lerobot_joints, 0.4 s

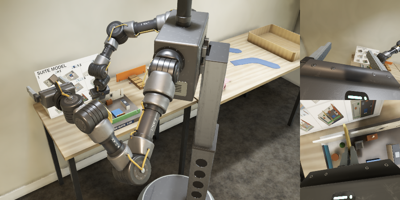R joints 78 -3 -127 75 -66 -24 35, 551 -117 917, 33 -28 -90, -65 -76 0, 5. L joints 2 57 50 125 -65 12 -98, 465 442 1406, 82 -56 -7, -57 -82 -6, 110. Torso joints 932. Base. Camera -134 1225 2022, 21 -77 -60, -97 -26 1
{"right_j1.pos": 78.4, "right_j2.pos": -2.7, "right_j3.pos": -126.7, "right_j4.pos": 74.9, "right_j5.pos": -66.4, "right_j6.pos": -24.0, "right_j7.pos": 34.5, "right_grip.pos": 4, "left_j1.pos": 2.4, "left_j2.pos": 56.5, "left_j3.pos": 50.3, "left_j4.pos": 125.0, "left_j5.pos": -64.9, "left_j6.pos": 12.2, "left_j7.pos": -98.5, "left_grip.pos": 100, "t1.pos": 932.3, "forward.pos": 0.0, "left.pos": 0.0, "turn_left.pos": 0.0}

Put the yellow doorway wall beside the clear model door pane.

{"right_j1.pos": 76.6, "right_j2.pos": -3.0, "right_j3.pos": -127.5, "right_j4.pos": 72.4, "right_j5.pos": -64.7, "right_j6.pos": -24.4, "right_j7.pos": 33.0, "right_grip.pos": 0, "left_j1.pos": 2.4, "left_j2.pos": 56.5, "left_j3.pos": 50.4, "left_j4.pos": 125.0, "left_j5.pos": -64.9, "left_j6.pos": 12.2, "left_j7.pos": -98.5, "left_grip.pos": 100, "t1.pos": 932.3, "forward.pos": 0.0, "left.pos": 0.0, "turn_left.pos": 0.0}
